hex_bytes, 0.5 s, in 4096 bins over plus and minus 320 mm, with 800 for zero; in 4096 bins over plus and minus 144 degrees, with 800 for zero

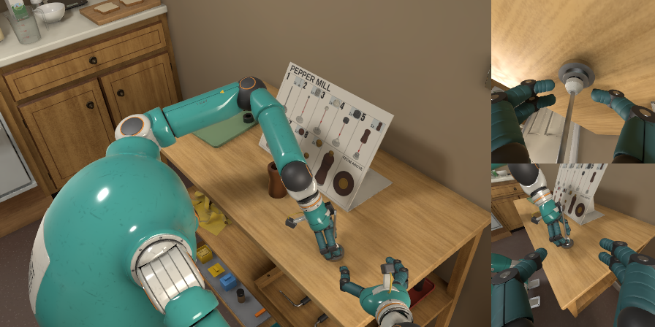R 190 802 597, -6 37 93, 100 0 6, 80, tips 0 -49 146, 12 48 147, -12 48 147. L 153 929 770, 40 90 -17, 10 14 98, 48, tips 0 33 130, 12 -32 131, -12 -32 130. Base. Camera 960, -5 64 77, 100 8 0

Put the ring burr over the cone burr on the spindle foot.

8008008008008008005DC8008008008008008008008008008C789162C8008008009D4800800800800800800800800800800800800
